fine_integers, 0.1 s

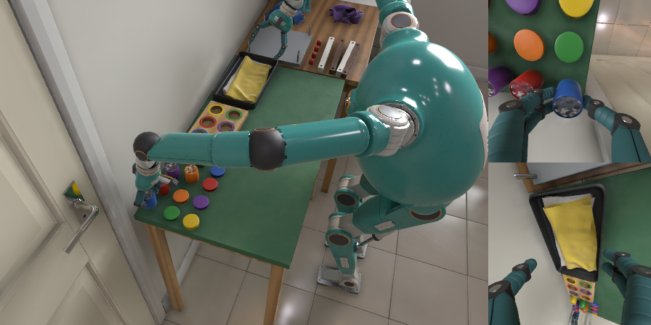R 533 -271 137, 40 32 -86, -92 14 -38, 100, tips 0 -59 146, 12 58 147, -12 57 147. L 655 461 67, 20 0 -98, 0 100 0, 34, tips 0 25 145, 12 -27 146, -12 -25 146. Base. Camera 181 1010 1009, 21 -62 -76, -94 -33 1
53269,-27093,13697,-17745,19065,-555,9960,0,-5900,14581,1152,5802,14685,-1151,5736,14682,65494,46116,6671,21,29402,10,3368,0,2471,14517,1152,-2667,14623,-1151,-2548,14630,0,0,0

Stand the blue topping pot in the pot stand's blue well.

53271,-27100,13686,-17745,19067,-554,9967,0,-5878,14567,1152,5755,14665,-1152,5775,14676,65441,45352,9071,278,29401,-16,1897,0,982,14027,1152,-1465,14323,-1151,-1446,14330,14,0,2
